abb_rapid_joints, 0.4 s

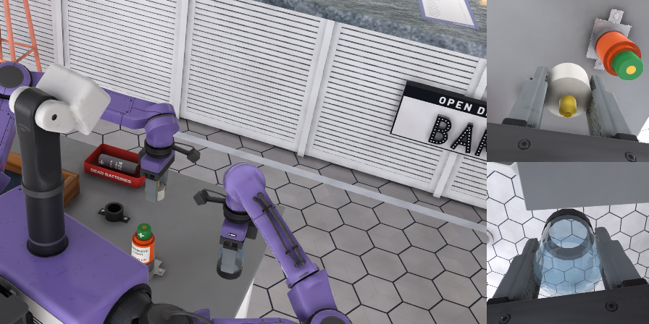R joints 81 51 120 123 -22 -148 -160, 395 -173 1040, 0 0 -100, 93 38 0, 56. L joints 126 34 62 103 89 94 -45, 482 119 1011, 0 0 -100, -96 -27 0, 42. Torso joints 719. Base. Camera -431 -626 1955, 72 40 -57, 56 -82 13
T_ROB_R: MoveAbsJ [80.7,51.3,120.4,123.1,-22.2,-147.6,-160.4], vmax, fine, tool0;
T_ROB_R: g_MoveTo 55.6;
T_ROB_L: MoveAbsJ [125.8,34.2,62.0,102.5,89.1,94.1,-44.5], vmax, fine, tool0;
T_ROB_L: g_MoveTo 41.9;
Set_torso [718.7];
Set_base [0.0,0.0,0.0];

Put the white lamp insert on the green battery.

T_ROB_R: MoveAbsJ [80.8,51.2,120.3,123.0,-22.2,-147.6,-160.4], vmax, fine, tool0;
T_ROB_R: g_MoveTo 45.7;
T_ROB_L: MoveAbsJ [127.0,35.3,65.5,116.3,89.5,91.5,-30.5], vmax, fine, tool0;
T_ROB_L: g_MoveTo 32.0;
